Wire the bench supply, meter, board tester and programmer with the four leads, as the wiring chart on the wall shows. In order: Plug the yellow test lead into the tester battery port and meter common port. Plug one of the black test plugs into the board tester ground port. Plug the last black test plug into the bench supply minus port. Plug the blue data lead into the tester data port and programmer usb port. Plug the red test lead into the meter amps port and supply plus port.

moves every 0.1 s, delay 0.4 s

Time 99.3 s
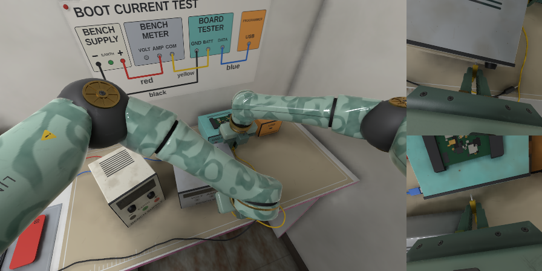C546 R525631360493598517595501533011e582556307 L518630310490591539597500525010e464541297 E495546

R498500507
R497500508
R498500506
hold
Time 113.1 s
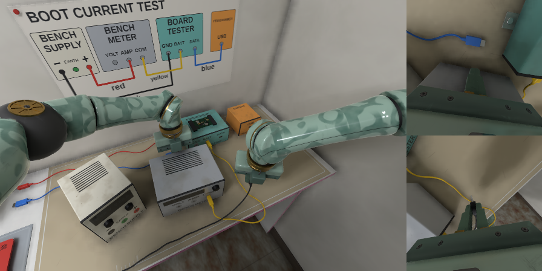C546 R535625322503598517598500482011e598541301 L477633345504599488594500535000e432551300 E495546

L508500482
hold
hold
hold
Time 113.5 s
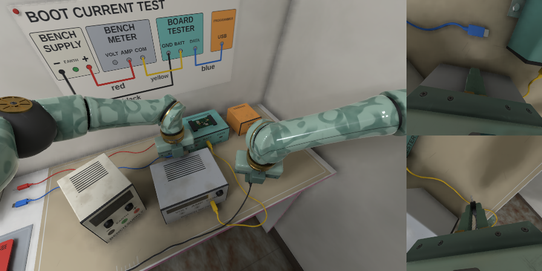C546 R535625322503598517598500482011e598541300 L479633339504599489594500535000e429550299 E495546

hold
hold
hold
hold
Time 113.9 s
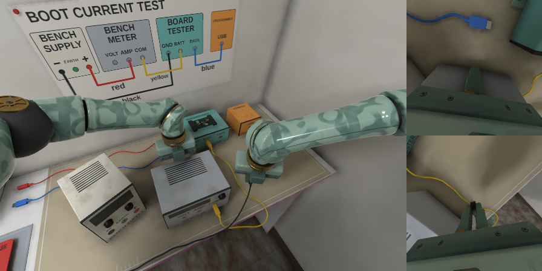C546 R535625322503598517598500482011e598541301 L480633337504599489594500535000e428550300 E495546

hold
R501499498
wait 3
L502490499
R499499500500499500500 L500479504
R493498508500495500500 L500463505
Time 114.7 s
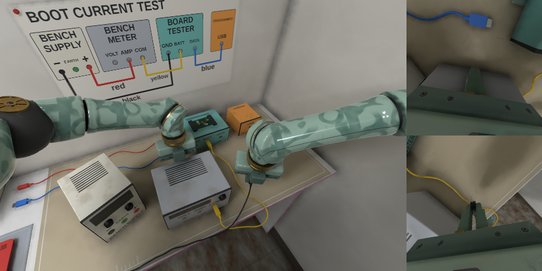C546 R535625322503598517598500482011e598541301 L480633337504599488594500535000e428550300 E495546

R487499518500490500500 L498454502500499500510
R482499525500487500500 L491454495502496501507
R480499527500485500500 L484459487505491502500
R479499527500485500500 L477468481507487504505
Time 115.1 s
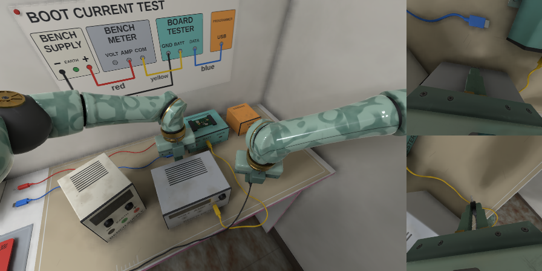C546 R534624323503598517599500483011e598541301 L480627338504599487594500535000e428548300 E495546

R479498528501485501500 L473476478508485505511
R478499527501486501500 L472480478508485505500
R476499526501486501500 L472481477507485506506
R474499524501487500500 L471481476507484507500
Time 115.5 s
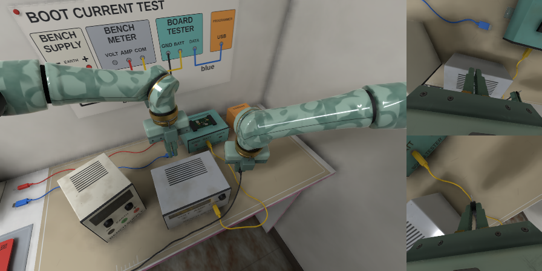C546 R525624335499599517600500506011e590543305 L474607334503600494589500546009e416532297 E495546

R474500522501488500500 L471480476507484507506
R474499520501489501500 L471480476507484507500
R475500518500490501500 L471480477506484508505
R478500515501492501500 L471480476506484509500
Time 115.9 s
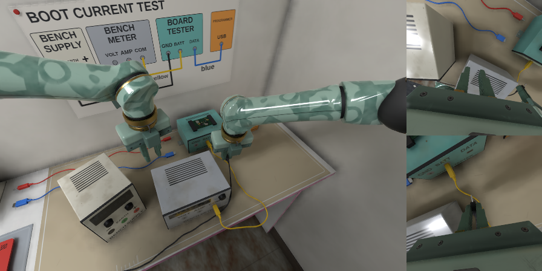C546 R517624345495598517597501524011e583545307 L464600326496600505579500562021e407525292 E495546

R484499513501494501500 L472481477505485508504
R491498509 L475483480504487507500
L478486483503488507500
R499498505502500500500 L482489487502491506500
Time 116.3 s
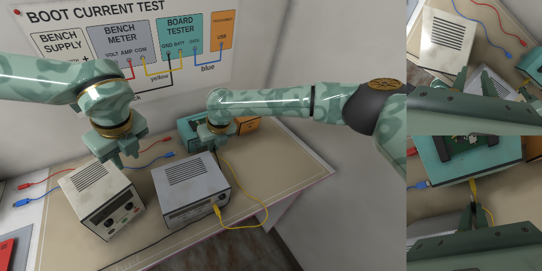C546 R505625353492599515592501540011e569550310 L450591315482598513560500580032e396514283 E495546

L487492490501493505500
L493496494
L498499498500499501503
L500500500
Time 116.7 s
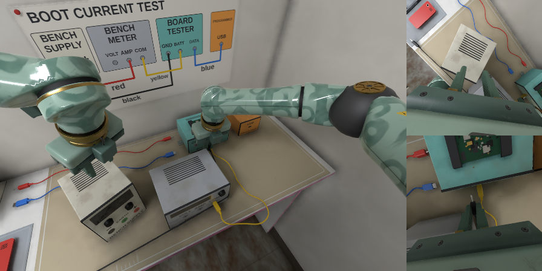C546 R503625355491598515590502543011e567550311 L442585308472595515547500588036e393510278 E495546

hold
hold
hold
hold
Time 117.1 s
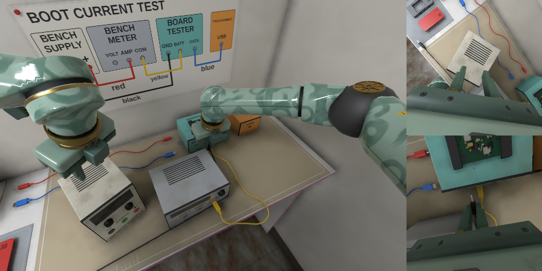C546 R502625355492598515590501543011e567550311 L439584305469594514543500590039e392508276 E495546

hold
L499501501
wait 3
R492499503
R484501503501501500500
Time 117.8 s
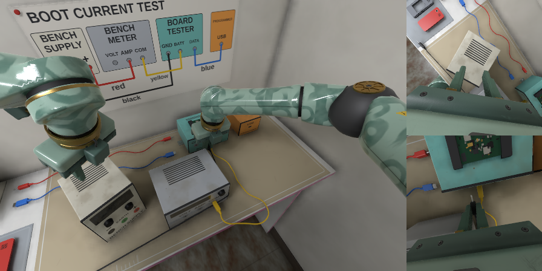C546 R502625355492598515590501543011e567550311 L439584306469594514543501590039e392508277 E495546

R482506502
R486510500501501500500
R493511499
R498509500
R500506500
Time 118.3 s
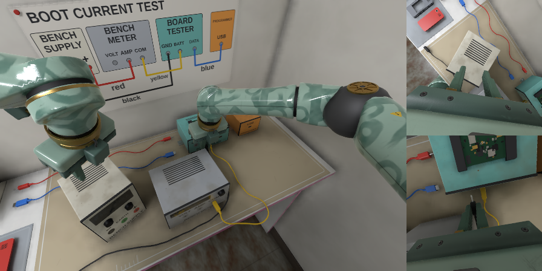C546 R499625356492598516590501543011e563551311 L439584306469594514543501590039e392508276 E495546

hold
hold
hold
hold
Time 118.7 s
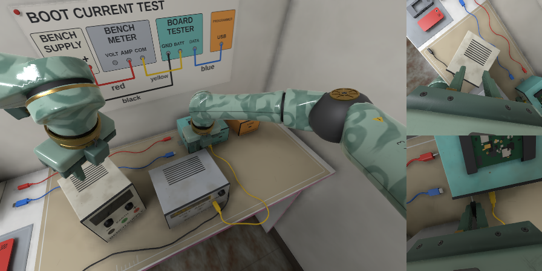C546 R495629356492598517591500542011e559554310 L439584306469594514543501590039e392508276 E495546

hold
R500500500
hold
R499500500
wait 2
R500500499500501500500
hold
R500500499500501501500
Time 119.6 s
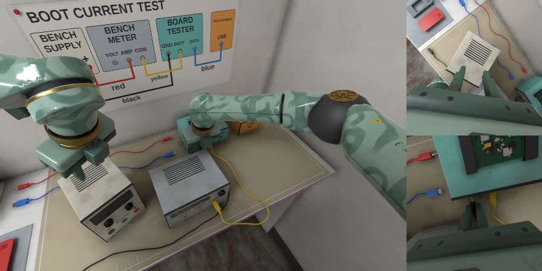C546 R496630356492598517591501542011e559554310 L439584306469594514543501590039e392508276 E495546

hold
hold
hold
R500500499
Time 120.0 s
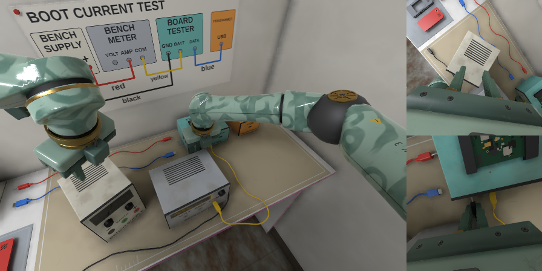C546 R495630356492598517591501541011e559554310 L439584306469594514543501590039e392508276 E495546

R500500498500500499500
hold
hold
R500500499
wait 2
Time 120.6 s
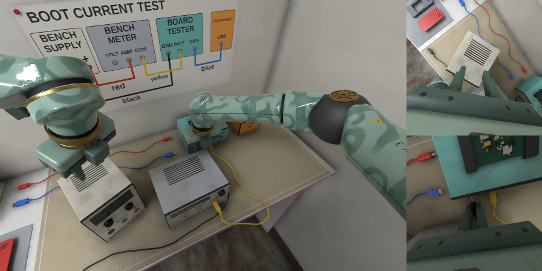C546 R495630355492598517591501541011e559554310 L439584306469594514543501590039e392508276 E495546

R500502499
R500504499
R500504499
R499501500
R498500503
R497499505
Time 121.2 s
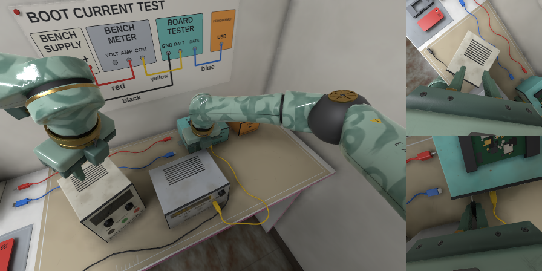C546 R496631355492598516591500541011e559555310 L439584306469594514543501590039e392508276 E495546

R497500506499500501500
R497500506
R498500505
R499500504501500500500
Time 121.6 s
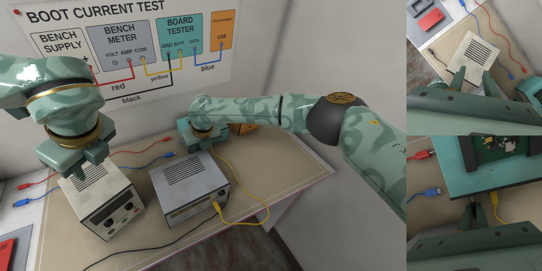C546 R495631356492598516591500541011e558555310 L439584306469594514543501590039e392508276 E495546

hold
hold
R498500506
R496500510
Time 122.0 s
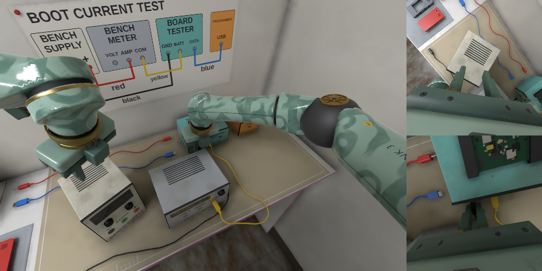C546 R494631358492599515591502541011e556556310 L439584306469594514543501590039e392508277 E495546

R495500512
R494500513
R496500511
hold
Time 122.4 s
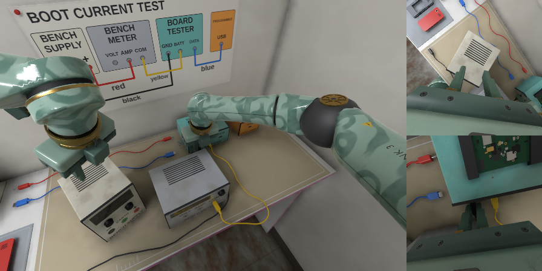C546 R494631358492599515591501541011e555556310 L439584306469594514543501590039e392508277 E495546

hold
R496500510
R498500506
R499500503
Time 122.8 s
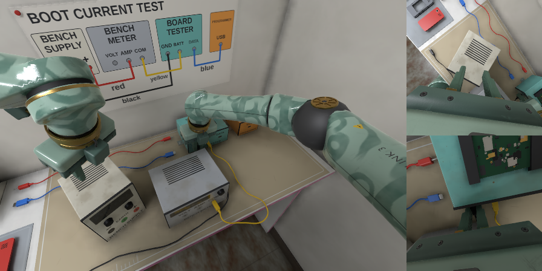C546 R493631360493599514591501541011e551557310 L439584306469594514543500590039e392508278 E495546

R500500500e506494502
R500499498
R500499498
R500499498
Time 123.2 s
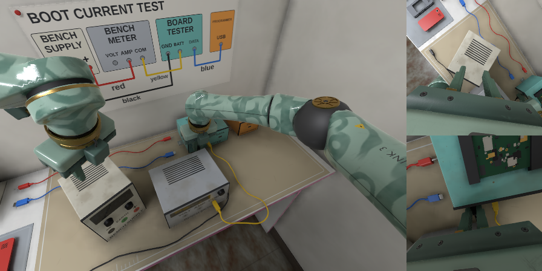C546 R494631359492599515591501541011e554557310 L439584306469594514543501590039e392508277 E495546

hold
hold
R501499498500500500514
hold
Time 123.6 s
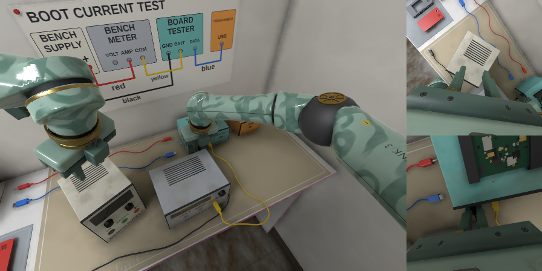C546 R494631359492598516591501541011e555555310 L439584306469594514543501590039e392508276 E495546

R501499498
hold
R500493500 L503501498500499500500
R500481500 L508503495501497500500
R500467500 L514506491501494501500
